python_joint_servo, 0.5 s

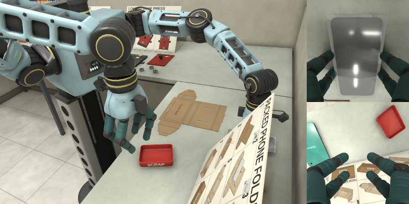R joints 149 31 -145 101 -44 72 127, 467 -203 234, 0 0 -100, 0 100 0, 30, tips 19 -23 131, 19 23 131, -19 23 131, -19 -23 131. L joints 94 15 -124 50 -65 68 -47, 609 173 16, 0 0 -100, 26 -97 0, 73, tips 19 43 130, 19 -46 131, -19 -46 131, -19 44 131. Torso joints 666. Base. Camera 770 -436 572, -58 60 -55, 76 65 -10
right.servo_j([2.598, 0.548, -2.537, 1.760, -0.768, 1.259, 2.219])
right.gripper.move(0.030)
right.move_thumb(0.019, -0.023, 0.131)
right.move_index(0.019, 0.023, 0.131)
right.move_middle(-0.019, 0.023, 0.131)
right.move_ring(-0.019, -0.023, 0.131)
left.servo_j([1.643, 0.267, -2.161, 0.868, -1.130, 1.194, -0.817])
left.gripper.move(0.073)
left.move_thumb(0.019, 0.043, 0.130)
left.move_index(0.019, -0.046, 0.131)
left.move_middle(-0.019, -0.046, 0.131)
left.move_ring(-0.019, 0.044, 0.131)
torso.move(0.666)
base.move(0.000, 0.000, 0.000)

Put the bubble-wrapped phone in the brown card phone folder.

right.servo_j([2.599, 0.548, -2.536, 1.758, -0.767, 1.262, 2.218])
right.gripper.move(0.012)
right.move_thumb(0.019, -0.015, 0.131)
right.move_index(0.019, 0.013, 0.131)
right.move_middle(-0.019, 0.013, 0.131)
right.move_ring(-0.019, -0.013, 0.131)
left.servo_j([1.913, 0.444, -2.199, 1.310, -1.125, 1.217, -0.626])
left.gripper.move(0.058)
left.move_thumb(0.019, 0.015, 0.126)
left.move_index(0.019, -0.003, 0.122)
left.move_middle(-0.019, -0.003, 0.122)
left.move_ring(-0.019, 0.004, 0.122)
